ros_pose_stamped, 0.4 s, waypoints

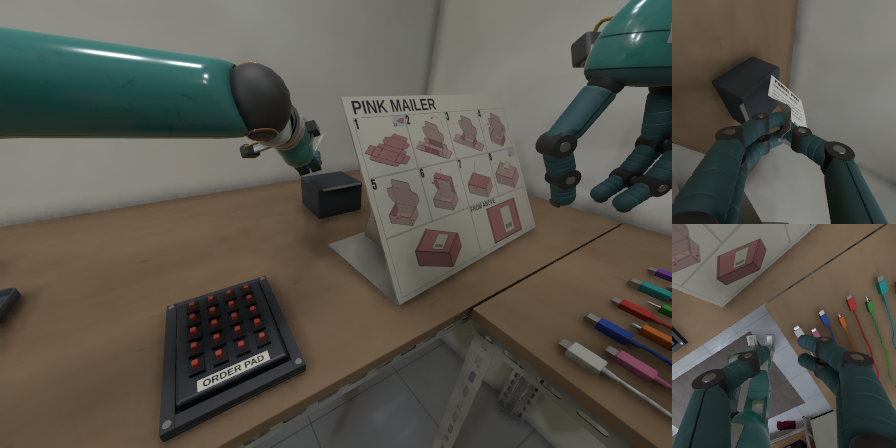R 425 -240 191, 1 -1 -100, 0 -100 1, 30, tips 0 -24 146, 12 23 147, -12 23 147. L 706 52 164, 90 -13 -42, 44 24 87, 0, tips 0 4 143, 12 -6 146, -12 -4 145. Base. Head 0 28. Camera 200 -1 275, 88 0 -47, 0 -100 0
right_pose: {position: {x: 0.4248, y: -0.2402, z: 0.1913}, orientation: {x: 1.000, y: 0.000, z: 0.004, w: 0.004}}
right_gripper: {position: 0.0302}
right_thumb: {thumb_x: 0.0000, thumb_y: -0.0243, thumb_z: 0.1455}
right_index: {index_x: 0.0115, index_y: 0.0230, index_z: 0.1469}
right_middle: {middle_x: -0.0115, middle_y: 0.0231, middle_z: 0.1465}
left_pose: {position: {x: 0.7057, y: 0.0517, z: 0.1636}, orientation: {x: 0.545, y: 0.642, z: 0.286, w: 0.458}}
left_gripper: {position: 0.0000}
left_thumb: {thumb_x: 0.0000, thumb_y: 0.0041, thumb_z: 0.1435}
left_index: {index_x: 0.0115, index_y: -0.0057, index_z: 0.1463}
left_middle: {middle_x: -0.0115, middle_y: -0.0045, middle_z: 0.1454}
base: {forward: 0.0000, left: 0.0000, turn_left: 0.000}
head: {pan: 0.001, tilt: 0.489}

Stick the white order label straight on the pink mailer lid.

right_pose: {position: {x: 0.4244, y: -0.2393, z: 0.1918}, orientation: {x: 1.000, y: 0.000, z: 0.004, w: 0.005}}
right_gripper: {position: 0.0299}
right_thumb: {thumb_x: 0.0000, thumb_y: -0.0243, thumb_z: 0.1459}
right_index: {index_x: 0.0115, index_y: 0.0228, index_z: 0.1470}
right_middle: {middle_x: -0.0115, middle_y: 0.0226, middle_z: 0.1469}
left_pose: {position: {x: 0.7054, y: 0.0526, z: 0.1640}, orientation: {x: 0.545, y: 0.641, z: 0.285, w: 0.458}}
left_thumb: {thumb_x: 0.0000, thumb_y: -0.0010, thumb_z: 0.1411}
left_index: {index_x: 0.0115, index_y: 0.0010, index_z: 0.1436}
left_middle: {middle_x: -0.0115, middle_y: 0.0015, middle_z: 0.1431}
base: {forward: -0.0082, left: 0.0204, turn_left: 0.018}
